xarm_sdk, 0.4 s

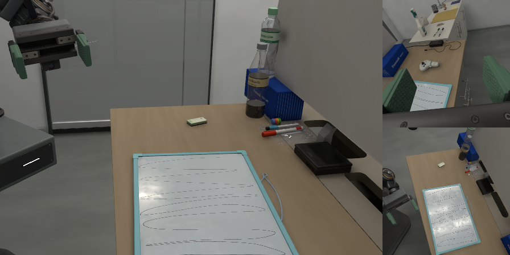R 401 46 338, 87 -47 -15, -49 -87 -10, 94. Camera 953 -383 532, -49 76 -42, 83 56 4
arm.set_servo_cartesian([401.0, 46.3, 337.9, -147.1, -79.5, -62.0])
arm.set_gripper_position(850)

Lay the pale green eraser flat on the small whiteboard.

arm.set_servo_cartesian([403.3, 57.7, 335.2, -157.4, -78.4, -50.0])
arm.set_gripper_position(597)
